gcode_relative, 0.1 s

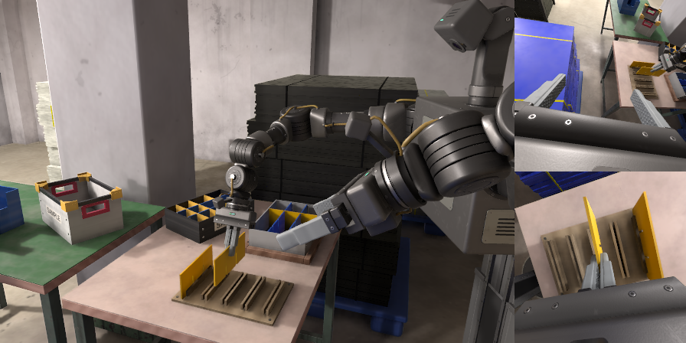R 621 -128 130, 15 36 -92, 93 -38 1, 3. L 464 389 456, 73 -39 -56, -48 -88 -1, 110. Camera 522 887 681, 2 -96 -30, -100 -2 0

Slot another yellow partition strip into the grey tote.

T1 G91 G1 X-5.0 Y-9.5 Z13.4 A0.1 B0.1 C-3.1 S0.3
